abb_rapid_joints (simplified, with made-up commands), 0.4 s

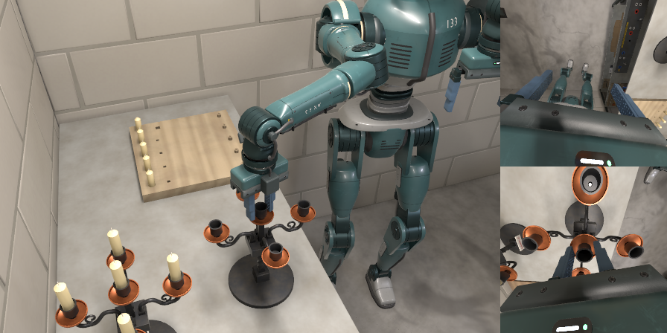R joints 102 -2 102 64 74 85 92, 526 -485 1101, 1 0 -100, -48 88 -1, 37. L joints 117 12 -89 85 -64 99 -105, 417 -4 1257, 0 0 -100, 0 -100 0, 110. Torso joints 493. Base. Camera 1214 -563 1780, -77 7 -63, 10 99 -2
T_ROB_R: MoveAbsJ [102.1,-2.2,102.1,63.6,74.4,84.7,91.6], v10, fine, tool0;
T_ROB_R: g_MoveTo 36.8;
T_ROB_L: MoveAbsJ [117.2,12.5,-88.6,85.0,-63.9,99.1,-105.0], v10, fine, tool0;
T_ROB_L: g_MoveTo 110.0;
Set_torso [492.9];
Set_base [0.0,0.0,0.0];

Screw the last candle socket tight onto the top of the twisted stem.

T_ROB_R: MoveAbsJ [104.3,-1.7,105.9,63.5,70.4,82.4,40.3], v40, fine, tool0;
T_ROB_L: MoveAbsJ [117.3,12.5,-88.6,84.9,-63.9,99.2,-105.0], v10, fine, tool0;
